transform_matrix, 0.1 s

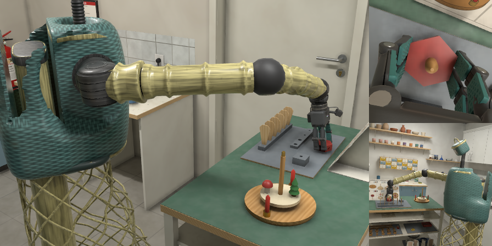R 951 -237 908, 12 -15 -98, -80 -60 0, 64. Base. Camera -106 -1533 1667, 31 87 -39, 94 -34 -2
matrix: 0.589 -0.800 0.116 0.951 -0.785 -0.600 -0.153 -0.237 0.192 -0.001 -0.981 0.908; gripper: 0.064
base: 0.000 0.000 0.000

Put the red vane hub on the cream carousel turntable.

matrix: 0.561 -0.820 0.110 0.930 -0.805 -0.572 -0.157 -0.253 0.192 -0.001 -0.981 0.942; gripper: 0.054
